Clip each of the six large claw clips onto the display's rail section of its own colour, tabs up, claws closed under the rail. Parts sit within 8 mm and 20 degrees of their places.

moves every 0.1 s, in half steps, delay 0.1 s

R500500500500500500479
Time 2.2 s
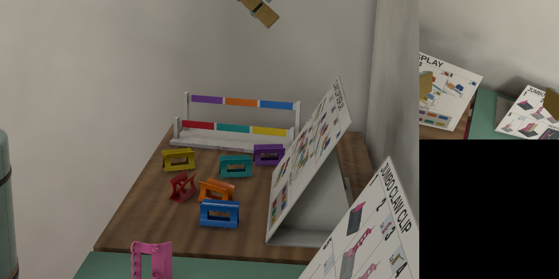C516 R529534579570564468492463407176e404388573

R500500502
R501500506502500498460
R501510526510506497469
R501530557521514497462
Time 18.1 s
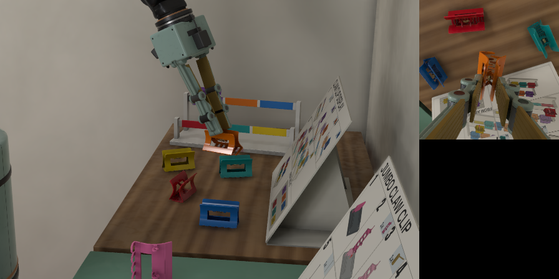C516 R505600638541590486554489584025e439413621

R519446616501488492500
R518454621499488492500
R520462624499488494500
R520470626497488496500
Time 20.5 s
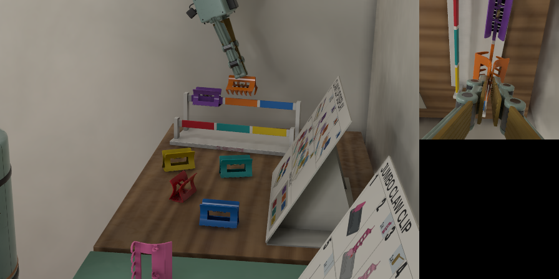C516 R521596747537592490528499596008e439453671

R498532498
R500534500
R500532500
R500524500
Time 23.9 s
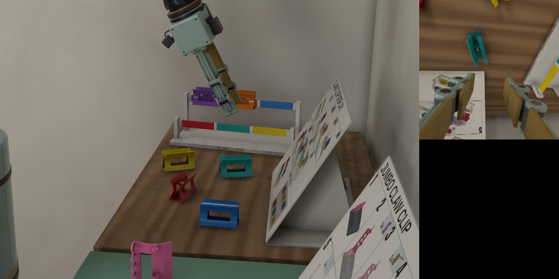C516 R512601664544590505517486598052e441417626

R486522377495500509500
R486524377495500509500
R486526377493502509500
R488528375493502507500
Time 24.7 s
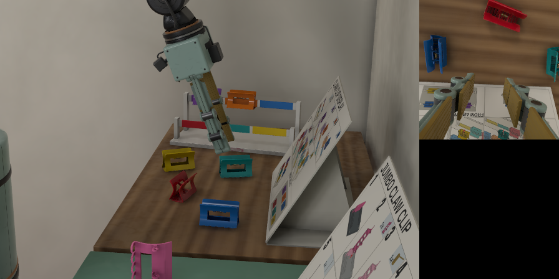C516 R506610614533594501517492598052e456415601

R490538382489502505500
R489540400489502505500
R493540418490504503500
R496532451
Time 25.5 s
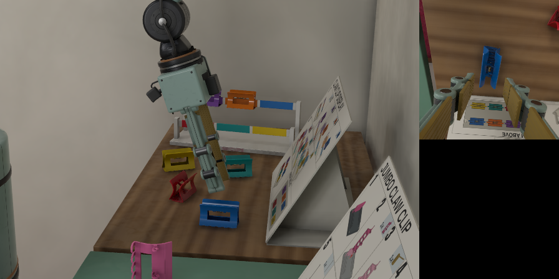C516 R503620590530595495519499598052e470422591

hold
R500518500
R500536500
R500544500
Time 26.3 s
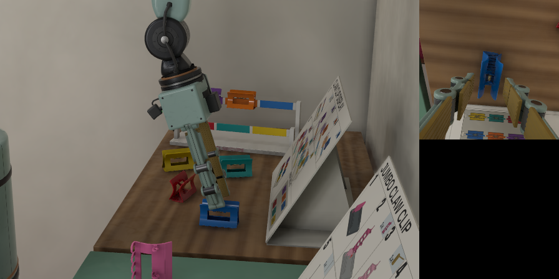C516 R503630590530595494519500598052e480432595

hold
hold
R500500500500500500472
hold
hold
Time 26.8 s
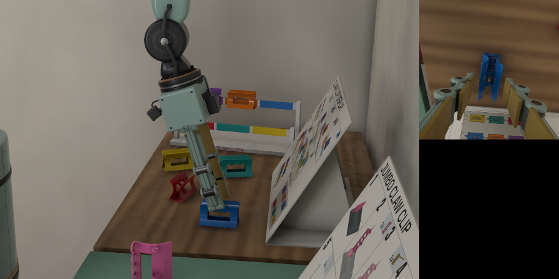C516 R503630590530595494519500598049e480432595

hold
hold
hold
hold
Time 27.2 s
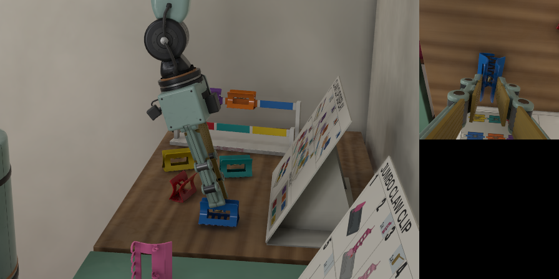C516 R503630590530595494519500598026e480432595

hold
R503494504
R506484515502498500500
R511470542506498499500
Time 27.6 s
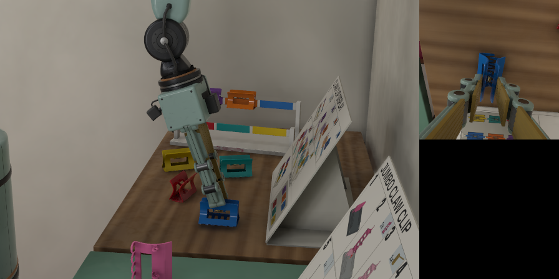C516 R503629590530595494519500598025e478430595

R519458567510498499500
R527456588512498500500
R529458597514496502500
R531462603514496502500
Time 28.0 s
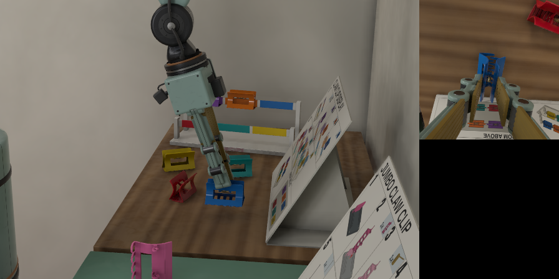C516 R507621605531595501517493598025e468423600

R531464603516496504500
R532466605516498504500
R533466603513498506500
R529468601511498506500
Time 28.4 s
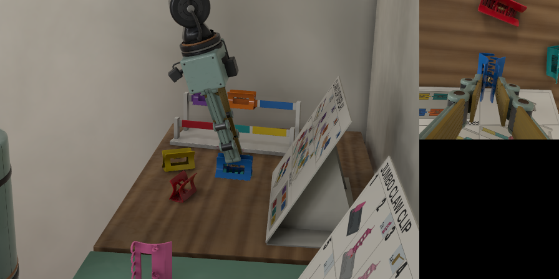C516 R514614626528596509516486598025e461420605

R530472595509500507500
R529470599507502507500
R532466609503500508500
R531464615501500508500
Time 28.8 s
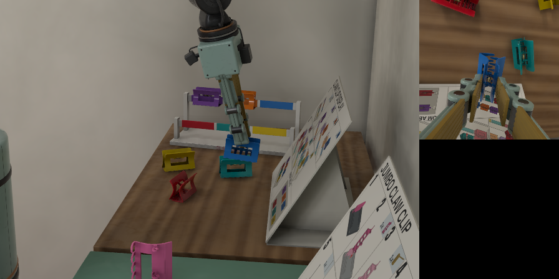C516 R520608648521597513518483597025e459420610

R529472613499502508500
R528478609499504508500
R528478609497504506500
R530480605496504503500
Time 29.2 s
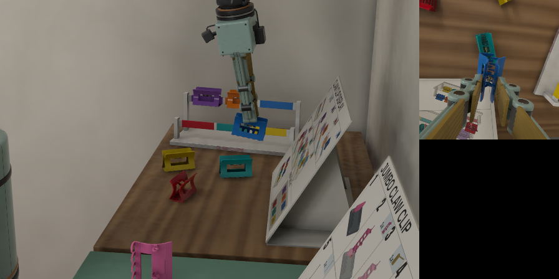C516 R526603669516598510521487597025e457424622

R530480605494504499500
R532480605492504497500
R532482607491504495490
R532482605491504493490
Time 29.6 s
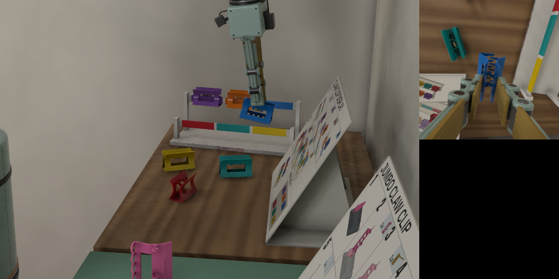C516 R532598691515599502524494597025e457433636

R532484605493504489490
R532486605496504487495
R532488607496504485493
R534490607496502485500
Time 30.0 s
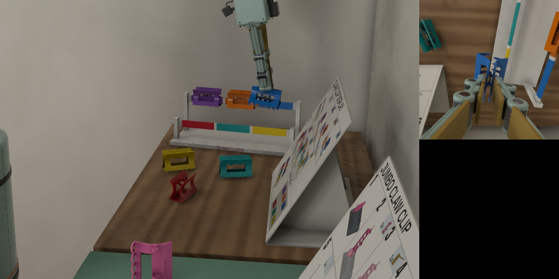C516 R539595713520598495527500596011e457444650

R532492607496502485496
R529500597498500486500
R526508580500500488500
R519512553501500490500
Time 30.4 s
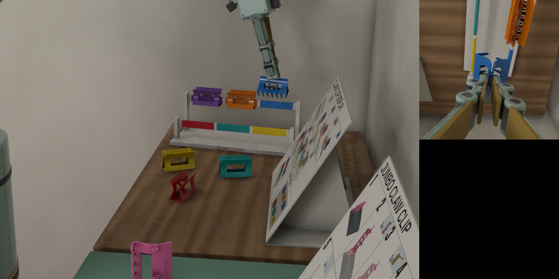C516 R545593734526596490529502596008e457458663

R511514526
R503510506
hold
hold
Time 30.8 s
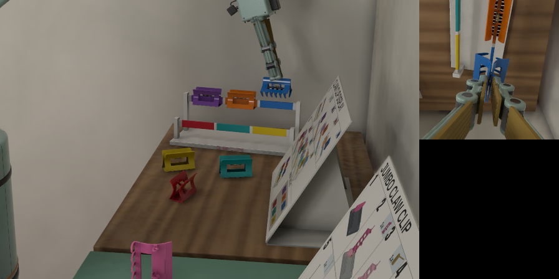C516 R547595740529595490529501596008e457461666

R500502500502498498500
R502512498504496499500
R502522498506496497500
R502532498
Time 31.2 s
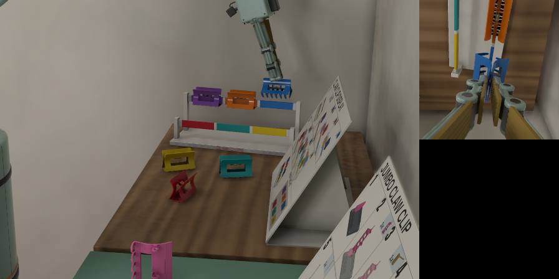C516 R547597740530595493527499596008e457460665

R498534500
R500532500
R500524500
R500516500
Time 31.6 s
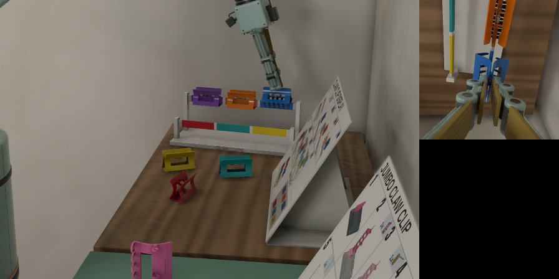C516 R547604740531595494527497596008e458462666

R500510498
hold
R500502500500500500515
R500504500
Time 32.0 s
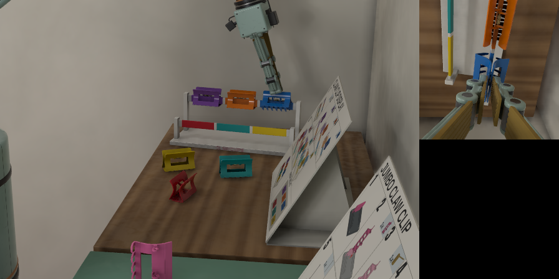C516 R547605739531595494527497596008e458462666

R500504500498500502529
R500504500
R500502500500500500521
hold
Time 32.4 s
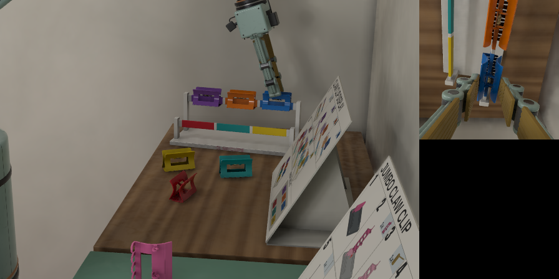C516 R547606739530595493527498596041e458463667

hold
hold
hold
hold
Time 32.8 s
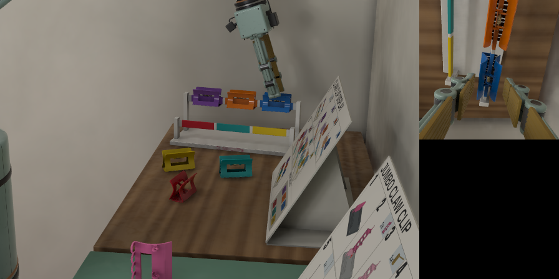C516 R547606739531595494527498596051e458463666

hold
hold
R498492498
R493482489500498500500
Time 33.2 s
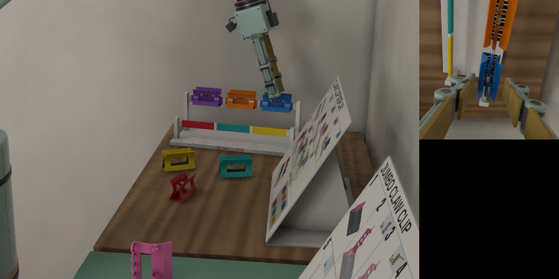C516 R547606739531595494527498596051e458463666

R480470465500494500500
R468466439500488500500
R454470419500480502500
R449482411499476504500
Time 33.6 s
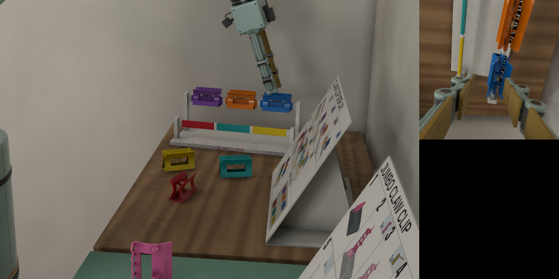C516 R542600731532595496520497598051e453448658

R448492406497472504500
R446496402497468504500
R444500402497466504500
R446504402497464504500
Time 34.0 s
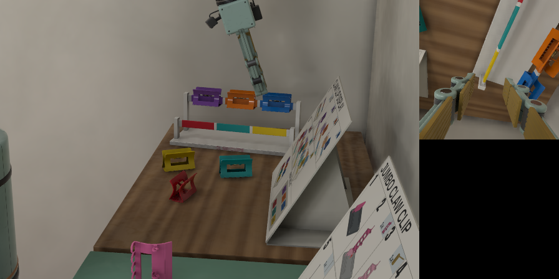C516 R530599711532595504498496600051e448432644

R450506409496462503500
R452506409496462501500
R453510413496462501500
R453512413496462501500
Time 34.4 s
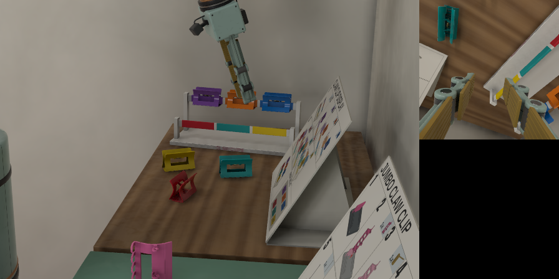C516 R518600689531594514466497594051e446422631

R453514413496464501500
R453516413496464501500
R451518413496462501500
R449522411496462499500
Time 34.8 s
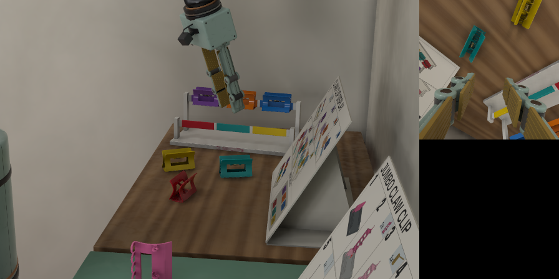C516 R510601674528594520444499583051e446416620

R444528408496462499500
R442532407496462499500
R440534407496464499500
R440536405496464501500
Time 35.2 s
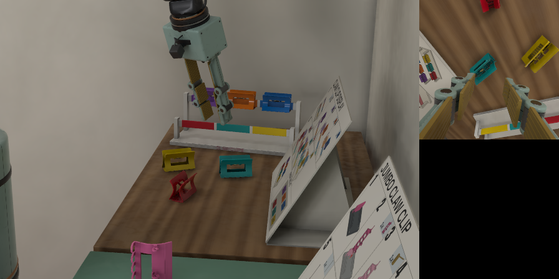C516 R498606652523594526422502562051e450414610

R442540406496466503500
R446544408496470503500
R452548421497476506500
R462548438497480508500
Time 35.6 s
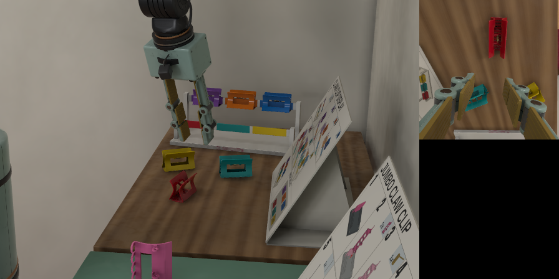C516 R488613635518594529411503545051e460418602

R477540463497488506500
R490526485497494504500
R497514496
hold
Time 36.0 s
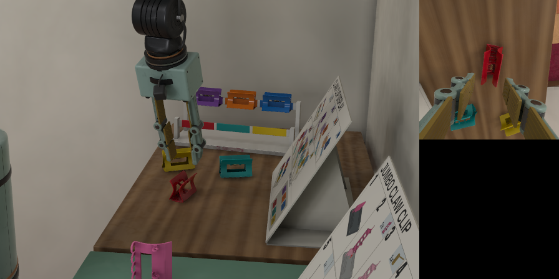C516 R484620628513595530407501537051e468423600

hold
hold
R498518500
R496536499
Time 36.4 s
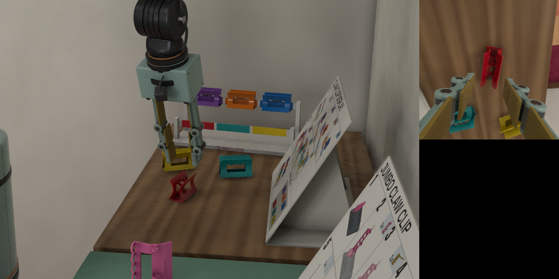C516 R484621628512595529407500538051e468424601

R498542502
R500536500
R500524500
R502516500
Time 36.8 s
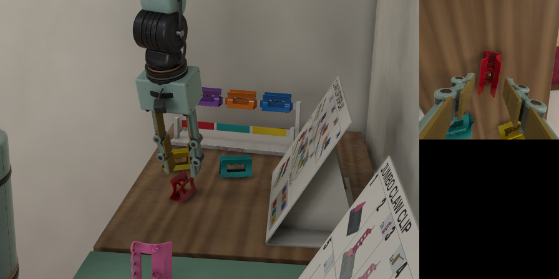C516 R484629628512595529407500538051e476431604

R498506500
hold
hold
R500500500500500500472
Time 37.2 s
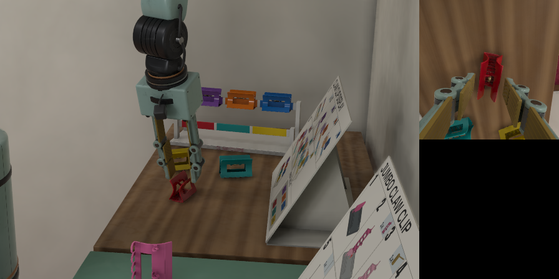C516 R484630628512595529407500538051e477432605

hold
hold
hold
hold
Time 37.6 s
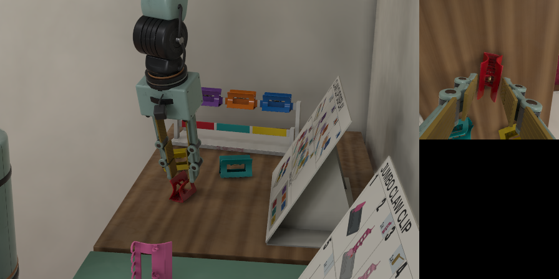C516 R484630628512595529407500538034e476432605

hold
hold
hold
R499492504
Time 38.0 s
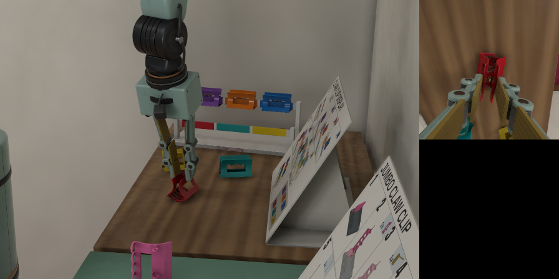C516 R484630628512595529407500538025e477432605

R500478512500502500500
R503458539500508500500
R505446569500516500500
R505444598499526504500
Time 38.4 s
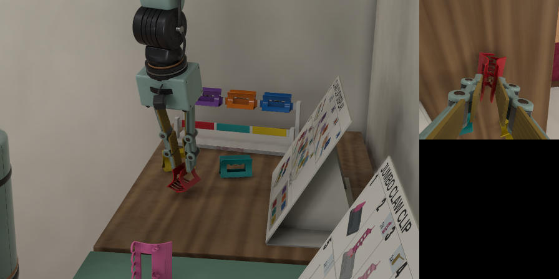C516 R484623636514595529410500543025e466425608

R506452608499536506500
R507460614501542508500
R505466614501544506500
R506472604501544506500
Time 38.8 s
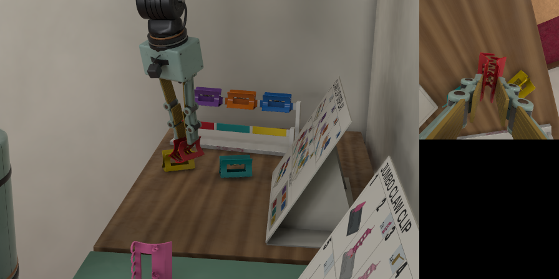C516 R485613662517596522429496571025e449418621

R506478592499542506500
R506482577499538504500
R504486563500530502500
R506488549500522500500
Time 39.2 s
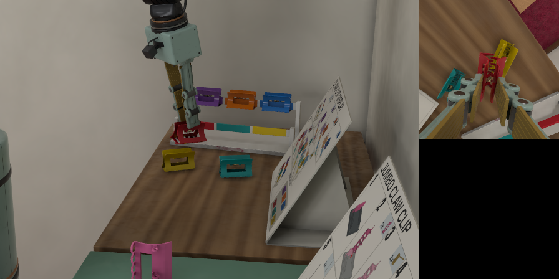C516 R486610676518597516448496585025e440418630

R505490541500520498500
R503492541500520498500
R505490541500520500500
R506492547500522500492
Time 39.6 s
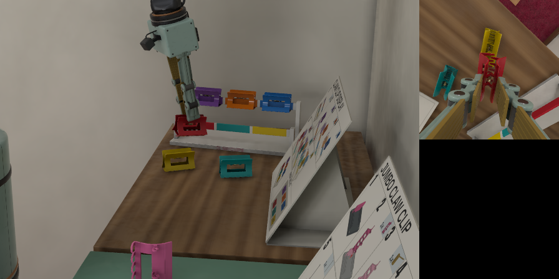C516 R487608685520597511464497593025e437420635

R507490570498534498500
R506488592496544497490
R506488608497550496494
R507490616497550492493
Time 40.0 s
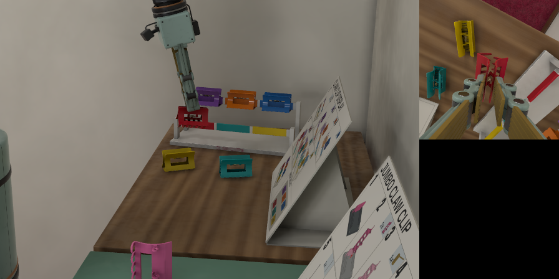C516 R488606705524597501496500600012e432425647

R506494620498548488500
R508500620500542488496
R508510604502532488500
R507518584503522490500
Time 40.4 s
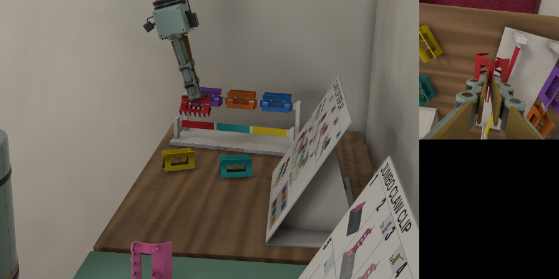C516 R489606726528596491523502597008e428437664

R503518553503512492500
R503514523505504495500
R501508504
hold
